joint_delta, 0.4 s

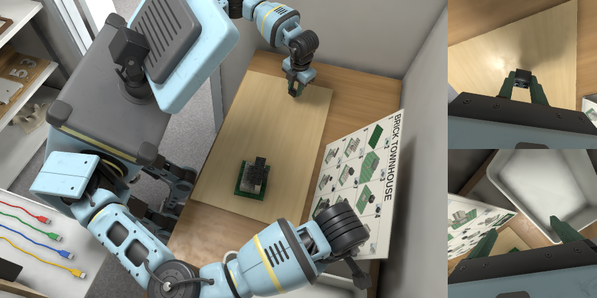R joints 133 34 -83 69 93 -106 67, 620 -268 213, -1 -1 -100, -52 -85 1, 110. L joints 124 62 -94 102 -90 88 -88, 516 363 67, 1 0 -100, 80 -60 1, 31. Torso joints 329. Base. Camera 490 -487 986, -16 51 -85, 97 23 -4

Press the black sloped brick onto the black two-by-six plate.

R502500500499500499500500 L532409502577527518528469 T499 B500500500
